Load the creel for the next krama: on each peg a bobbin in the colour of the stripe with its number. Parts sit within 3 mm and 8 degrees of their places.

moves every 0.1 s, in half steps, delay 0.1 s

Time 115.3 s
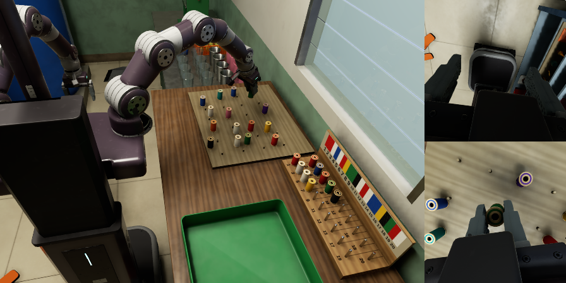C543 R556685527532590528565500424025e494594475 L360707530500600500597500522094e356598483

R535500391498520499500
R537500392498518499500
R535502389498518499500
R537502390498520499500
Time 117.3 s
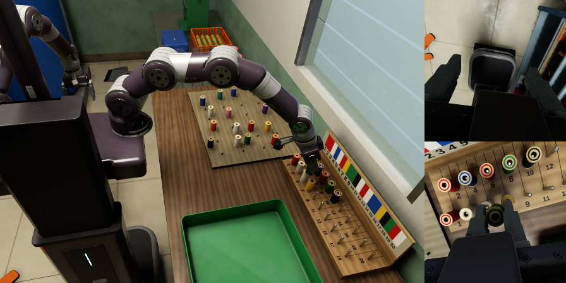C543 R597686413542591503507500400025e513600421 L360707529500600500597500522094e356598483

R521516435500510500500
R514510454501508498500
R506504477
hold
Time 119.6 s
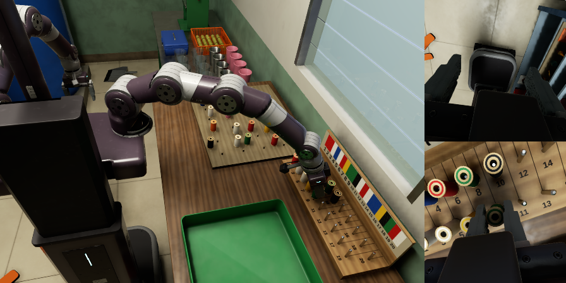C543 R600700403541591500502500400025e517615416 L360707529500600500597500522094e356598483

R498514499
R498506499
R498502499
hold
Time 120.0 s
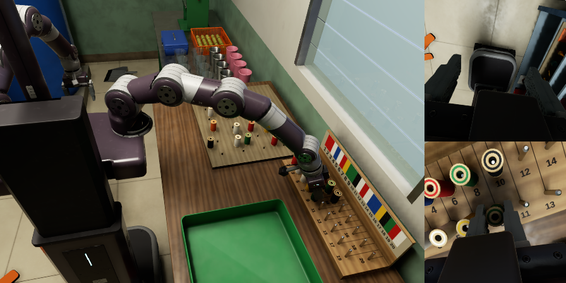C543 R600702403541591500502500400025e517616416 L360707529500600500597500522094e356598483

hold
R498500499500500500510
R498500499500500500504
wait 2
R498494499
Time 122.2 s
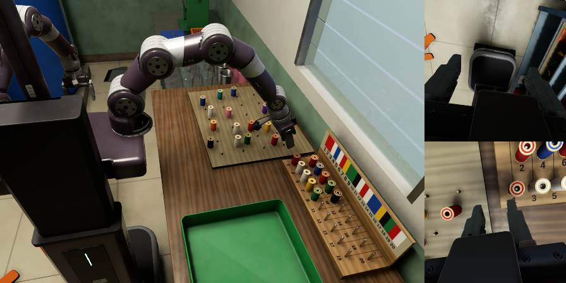C543 R578689460540591511532497405034e506590443 L360707530500600500597500522094e356598483

R459500601502482501500
R459500601502482501500
R459500601502482501500
R458500603502480501500
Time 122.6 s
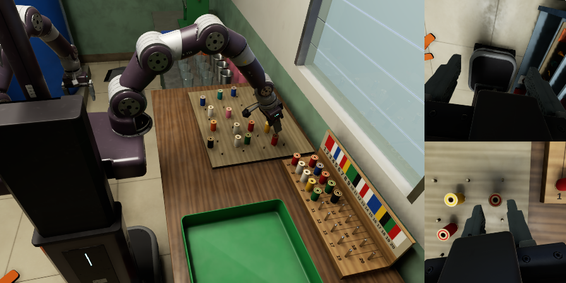C543 R570689479538591515543497410034e502588453 L360707530500600500597500522094e356598483

R458502603502480501500
R460502603502482501500
R461500601502482501500
R459500601504482501500
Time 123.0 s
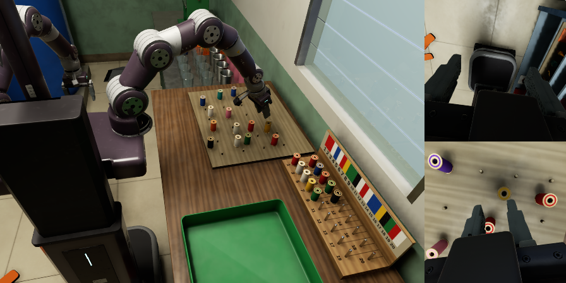C543 R560689504535591522556498418034e498589464 L360707530500600500597500522094e356598483

R459500601504482501500
R458500603502480501500
R458500603502480501500
R461500599504482501500
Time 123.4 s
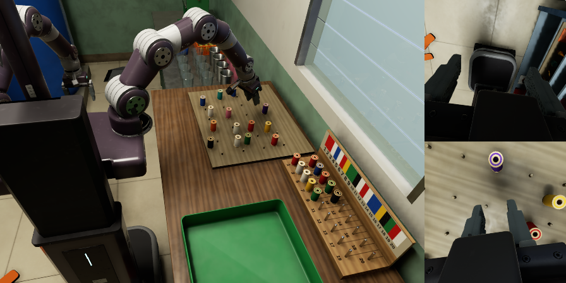C543 R552689526531591527567499426034e494592474 L360707530500600500597500522094e356598483

R460502599504484501500
R460510599502484501500
R461518599502482499500
R462524596502484501500
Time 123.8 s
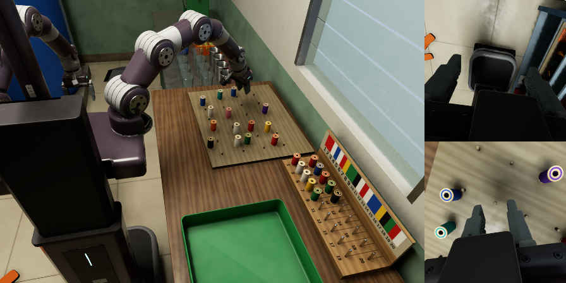C543 R543692548528591532576499435034e490599485 L360707530500600500597500522094e356598483

R465524586502486501500
R471518571502488501500
R478510552502490499500
R488502530
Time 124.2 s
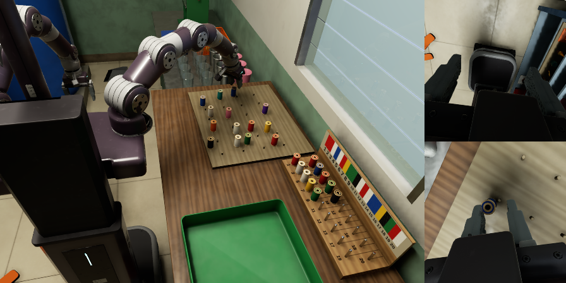C543 R538695561525591534581500441034e487609493 L360707530500600500597500522094e356598483

R495500511
hold
hold
hold
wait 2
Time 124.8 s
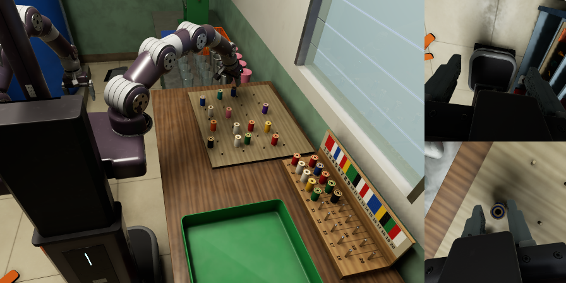C543 R537695563525591534581500441034e487610493 L360707530500600500597500522094e356598483

R501498496
hold
R501500496
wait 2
R499510498
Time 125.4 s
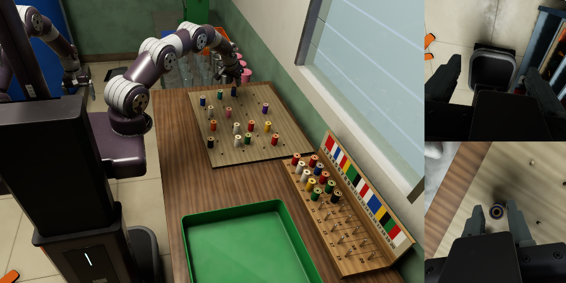C543 R537695562525590534581500441034e487610493 L360707530500600500597500522094e356598483

R497524497
R497534497
R499538498
R499534498
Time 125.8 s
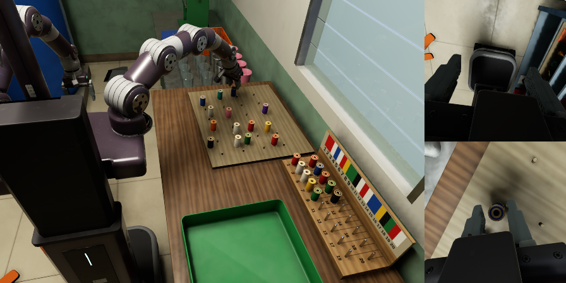C543 R537700562525591534581500441034e488614494 L360707530500600500597500522094e356598483

R499526498
R499514498500500500500
R499508498
hold
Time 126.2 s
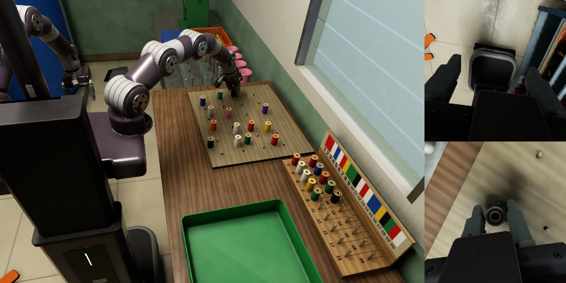C543 R537705562525591534581500441034e488617495 L360707530500600500597500522094e356598483

hold
R499500498500500500487
hold
hold
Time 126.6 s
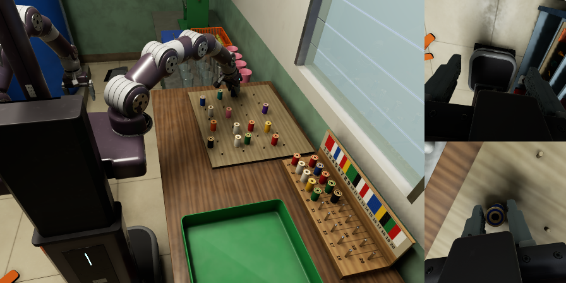C543 R537706562525591534581500441025e488618495 L360707530500600500597500522094e356598483

hold
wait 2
R499488498
R499476498
R499462498
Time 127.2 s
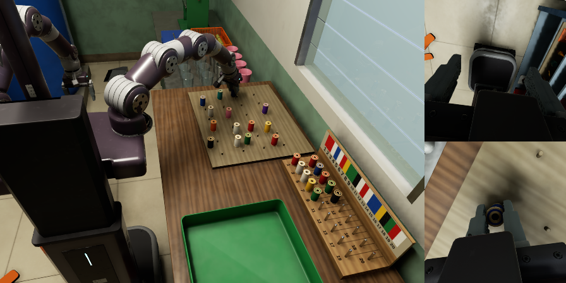C543 R537704562525591534581500441025e488616494 L360707530500600500597500522094e356598483

R501450498
R501436498
R499428498
R499436498
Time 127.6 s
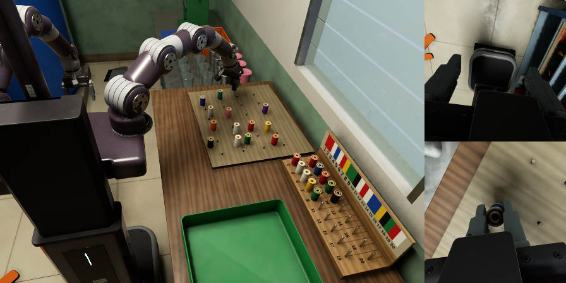C543 R537692562525591534581500441025e487607492 L360707530500600500597500522094e356598483

R499454498
R499476498
hold
hold
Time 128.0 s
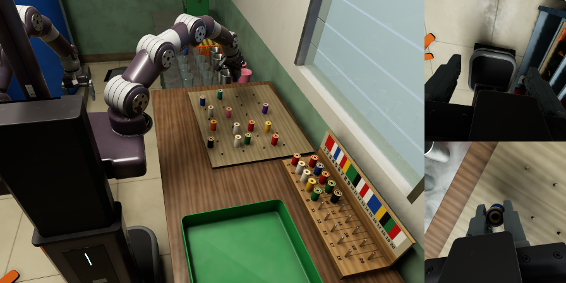C543 R537684562525591534581500441025e486603492 L360707530500600500597500522094e356598483

hold
hold
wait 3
B497500500
B488500500
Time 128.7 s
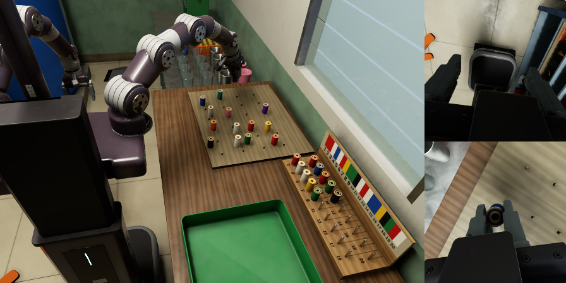C543 R537684562525591534581500441025e486603491 L360707529500600500597500522094e356598483

R499500496 B475501499
B461501499
B451501499
B443501499
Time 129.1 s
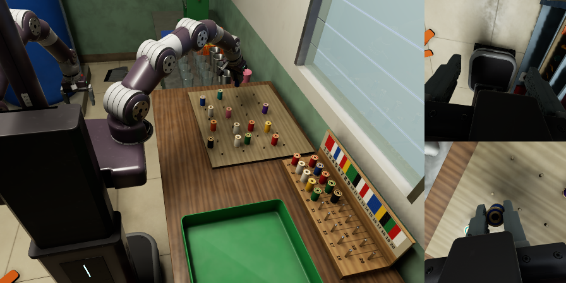C543 R541684543525591534581500441025e489603476 L364707511500600500598500522094e359598468

B439501499
B437501499
B440501499
B444501499
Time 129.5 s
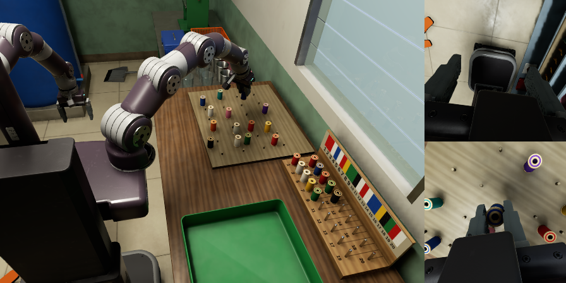C543 R547684520525591534581500441025e495603450 L370707488500600500598500522094e365598442

B452501499
B462501499
B474501500
B487500500
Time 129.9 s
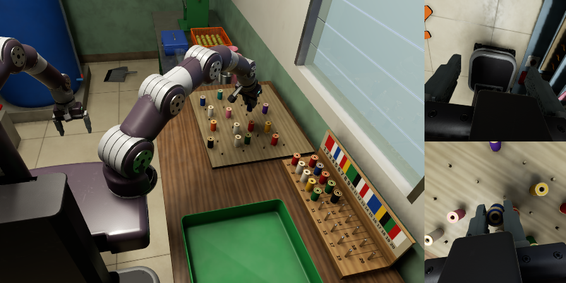C543 R550684502525591534581500441025e498603433 L373706471500600500598500522094e368598425

hold
hold
hold
R499498498
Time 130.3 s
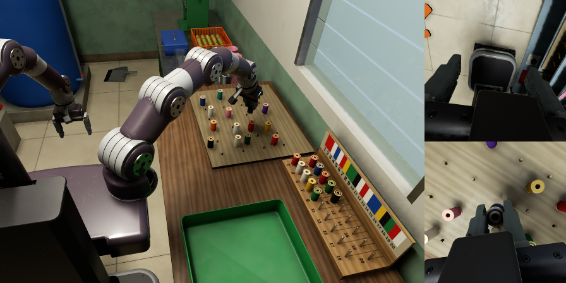C543 R550684503525591534580500441025e499603432 L373707471500600500598500522094e368598424

hold
hold
hold
R508500479500504500500
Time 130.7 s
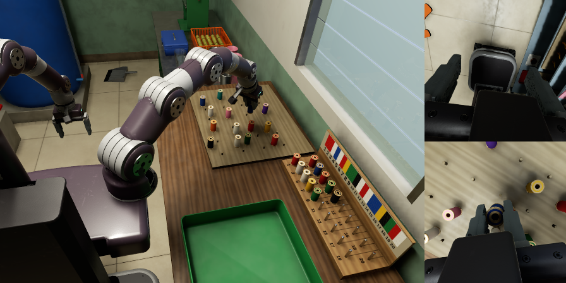C543 R550684502525591534580500441025e499603432 L373707471500600500598500522094e368598424

R516500455500508500500
R530498427500512500500
R539498407500516500500
R542498397500518500500
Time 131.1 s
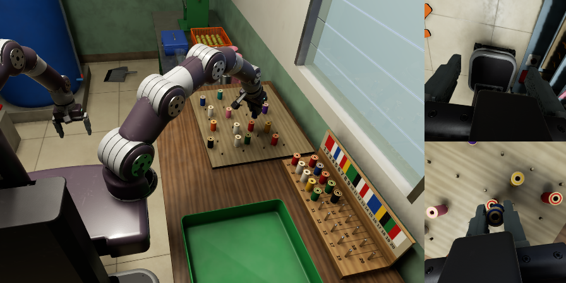C543 R556684489528591532575500434025e501597425 L373707471500600500598500522094e368598424

R543500393500520500500
R544500394498520499500
R545500392498520499500
R544500394498522499500
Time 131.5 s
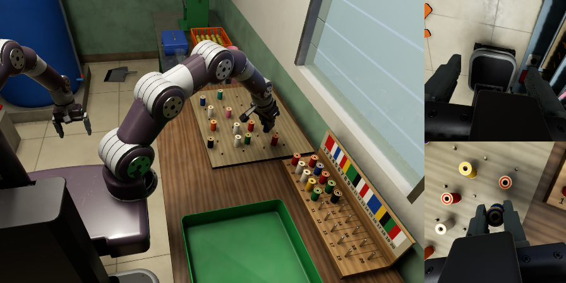C543 R566684466532591528565500424025e505590415 L373707471500600500598500522094e368598424

R544500394498522499500
R544502394498522499500
R545500392500522500500
R545500392500522500500
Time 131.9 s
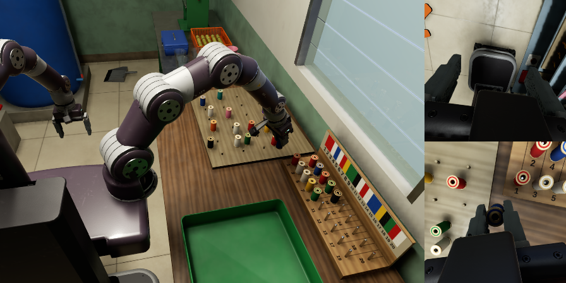C543 R576684444536591522552500414025e509588404 L373707471500600500598500522094e368598424

R545500392498524499500
R545502392498524499500
R545502392498524499500
R543500393500522500500
